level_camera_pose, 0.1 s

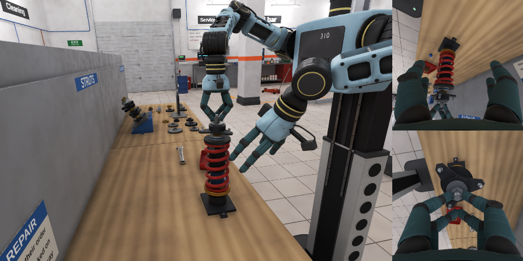R 57 184 702, 0 100 0, -100 0 -8, 12, tips 18 -15 129, 19 14 130, -19 5 126, -19 -5 127. L 138 235 512, -35 86 38, -73 0 -68, 112, tips 19 66 131, 19 -66 131, -19 -66 131, -19 66 131. Base. Camera 1264, -1 31 95, 100 3 0
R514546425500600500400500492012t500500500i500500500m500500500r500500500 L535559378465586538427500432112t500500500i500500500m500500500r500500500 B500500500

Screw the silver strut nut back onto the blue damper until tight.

R517546425500600500413500549000t501523489i500463474m500473480r500528479 Li500500499r500501499
